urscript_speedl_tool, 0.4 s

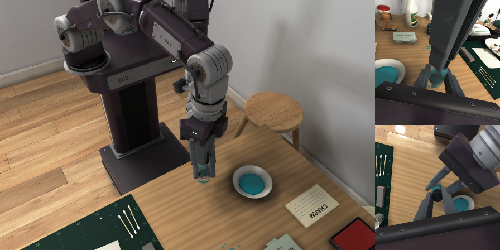R 42 589 487, 0 100 -1, 50 0 86, 23. L 43 650 476, 7 50 -86, -100 0 -8, 32. Camera 727, 0 71 71, 100 0 0

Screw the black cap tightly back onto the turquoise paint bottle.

speedl(in_tool([0.000, -0.001, 0.001, -0.01, 0.00, 2.00]), a=5) # right
rq_move(254) # right
speedl(in_tool([0.000, 0.000, 0.000, 0.00, 0.00, 0.00]), a=5) # left
rq_move(202) # left
